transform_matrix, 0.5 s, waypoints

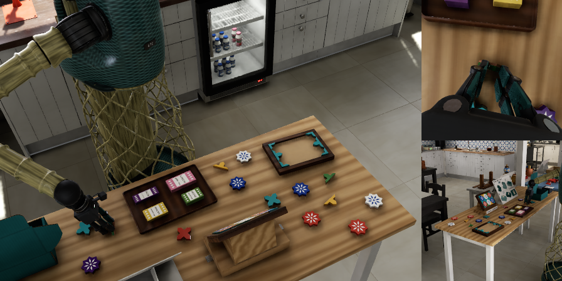R 462 -554 806, 20 28 -94, 81 -58 0, 26. Base. Camera 1427 -950 2134, -50 51 -70, 75 66 -6
matrix: 0.547 0.813 0.201 0.462 0.763 -0.582 0.280 -0.554 0.345 0.000 -0.939 0.806; gripper: 0.026
base: 0.000 0.000 0.000

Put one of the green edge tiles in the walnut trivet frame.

matrix: 0.566 0.803 0.186 0.463 0.763 -0.596 0.251 -0.554 0.312 0.000 -0.950 0.810; gripper: 0.009
